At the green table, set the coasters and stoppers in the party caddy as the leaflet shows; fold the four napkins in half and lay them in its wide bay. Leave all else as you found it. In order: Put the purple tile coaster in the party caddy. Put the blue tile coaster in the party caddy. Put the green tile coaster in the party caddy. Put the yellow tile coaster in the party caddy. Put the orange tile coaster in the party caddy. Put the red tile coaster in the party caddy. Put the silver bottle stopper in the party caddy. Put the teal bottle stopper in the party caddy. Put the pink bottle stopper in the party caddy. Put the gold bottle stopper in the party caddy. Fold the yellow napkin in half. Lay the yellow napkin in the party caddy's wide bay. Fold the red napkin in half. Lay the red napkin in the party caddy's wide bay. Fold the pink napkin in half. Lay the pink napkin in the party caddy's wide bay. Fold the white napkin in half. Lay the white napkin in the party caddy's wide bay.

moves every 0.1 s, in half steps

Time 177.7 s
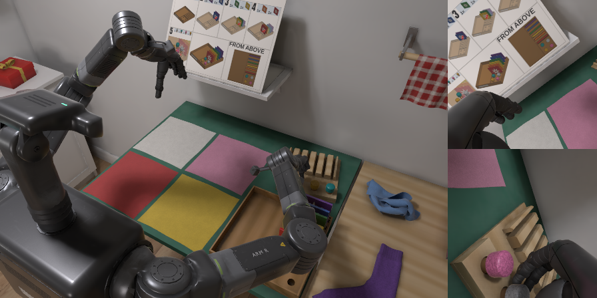C543 R558729456543590492516500599023t515526624i523565625m506563625r490541557l479541552e536677358 L458636468500600500448500414096t515512623i521394624m504394625r487393622l472396602e386639458

R498484499
R498480499r500501499
R498478499
R497472496
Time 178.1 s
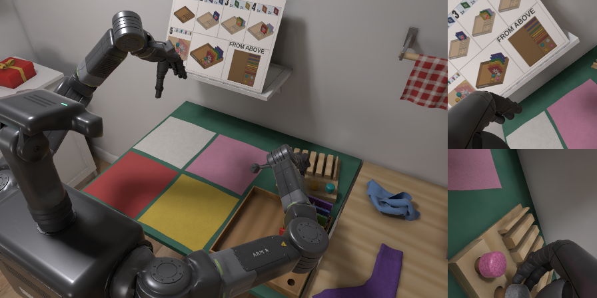C543 R558726456543590493516500599023t515526624i523565625m506563625r490542556l478542551e537675358 L458636468500600500448500414096t515512623i521394624m504394625r487393622l472396602e386639458

R497462496
R496452494
R494444493
R493436490
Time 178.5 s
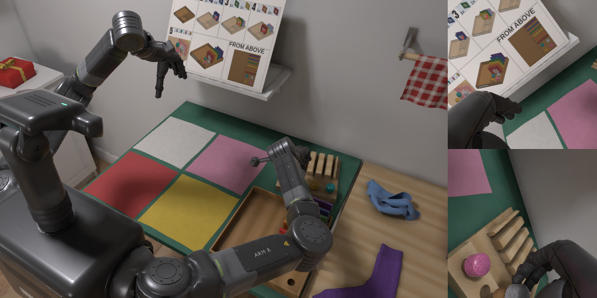C543 R558717456543590493516500599023t515526624i523565625m506563625r490543556l478542551e539672357 L458636468500600500448500414096t515512623i521394624m504394625r487393622l472396602e386639458

R493432490
R493430488501498498500e512466493
R491436481500494500500
R492446474500490500500
